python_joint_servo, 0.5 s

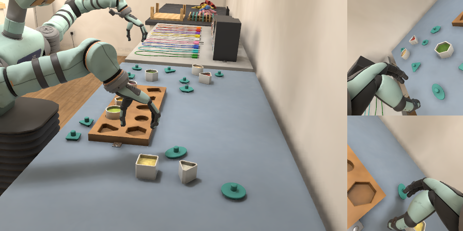R joints 87 87 -48 86 111 -83 39, 645 -388 86, -1 1 -100, 99 13 -1, 63, tips 13 1 104, 18 77 105, 4 77 105. L joints 99 114 -57 117 121 -84 59, 504 377 141, 0 0 -100, -100 0 0, 49, tips 13 -9 104, 18 -70 105, 4 -70 105. Torso joints 99. Base. Camera 771 -1134 463, -4 91 -42, 100 7 5
right.servo_j([1.524, 1.516, -0.840, 1.498, 1.942, -1.442, 0.687])
right.gripper.move(0.063)
right.move_thumb(0.013, 0.001, 0.104)
right.move_index(0.018, 0.077, 0.105)
right.move_middle(0.004, 0.077, 0.105)
left.servo_j([1.734, 1.987, -0.990, 2.042, 2.114, -1.471, 1.023])
left.gripper.move(0.049)
left.move_thumb(0.013, -0.009, 0.104)
left.move_index(0.018, -0.070, 0.105)
left.move_middle(0.004, -0.070, 0.105)
torso.move(0.099)
base.move(0.000, 0.000, 0.000)

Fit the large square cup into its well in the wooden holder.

right.servo_j([1.524, 1.416, -0.831, 1.101, 1.878, -1.421, 0.496])
right.move_thumb(0.012, 0.001, 0.104)
left.servo_j([1.734, 1.989, -0.990, 2.042, 2.114, -1.471, 1.022])
left.move_thumb(0.013, -0.008, 0.104)
